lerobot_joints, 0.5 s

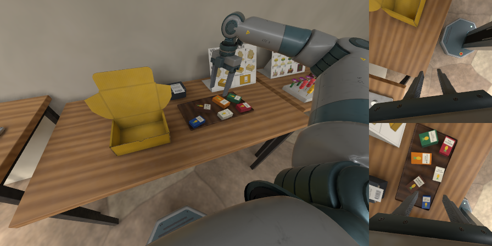R joints 107 62 -95 102 -80 99 -59, 566 -409 203, 0 0 -100, -98 -18 0, 81. L joints 129 71 -99 136 119 -100 1, 368 346 261, 0 0 -100, -91 -41 0, 45. Torso joints 606. Base. Head -23 47. Camera 127 -31 551, 62 -27 -74, -39 -92 0
{"right_j1.pos": 107.2, "right_j2.pos": 61.9, "right_j3.pos": -94.6, "right_j4.pos": 102.3, "right_j5.pos": -79.7, "right_j6.pos": 98.6, "right_j7.pos": -59.5, "right_grip.pos": 63, "left_j1.pos": 128.8, "left_j2.pos": 71.0, "left_j3.pos": -98.7, "left_j4.pos": 135.5, "left_j5.pos": 118.7, "left_j6.pos": -100.4, "left_j7.pos": 0.6, "left_grip.pos": 35, "t1.pos": 606.4, "forward.pos": 0.0, "left.pos": 0.0, "turn_left.pos": 0.0, "pan.pos": -23.2, "tilt.pos": 47.4}

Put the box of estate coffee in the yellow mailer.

{"right_j1.pos": 101.8, "right_j2.pos": 54.5, "right_j3.pos": -96.7, "right_j4.pos": 91.9, "right_j5.pos": -83.1, "right_j6.pos": 92.6, "right_j7.pos": -28.9, "right_grip.pos": 63, "left_j1.pos": 128.8, "left_j2.pos": 71.1, "left_j3.pos": -98.7, "left_j4.pos": 135.6, "left_j5.pos": 118.7, "left_j6.pos": -100.4, "left_j7.pos": 0.6, "left_grip.pos": 35, "t1.pos": 606.6, "forward.pos": 0.0, "left.pos": -0.1, "turn_left.pos": 0.0, "pan.pos": -23.2, "tilt.pos": 47.4}
